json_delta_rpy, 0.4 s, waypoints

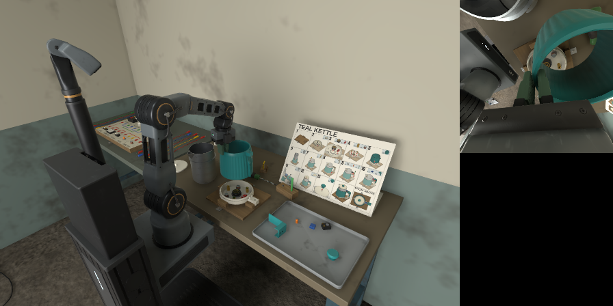R 406 22 213, -7 4 -100, 94 -33 -8, 10. Base. Camera -334 -654 736, 67 57 -47, 63 -78 -6

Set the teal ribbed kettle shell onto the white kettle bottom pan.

{"arm": {"position": {"x": -72.5, "y": -53.5, "z": -18.0}, "rotation": {"roll": -0.5, "pitch": 0.3, "yaw": -0.4}, "grip": 0.00}, "base": {"forward": 0.0, "left": 0.0, "turn_left": -0.1}}
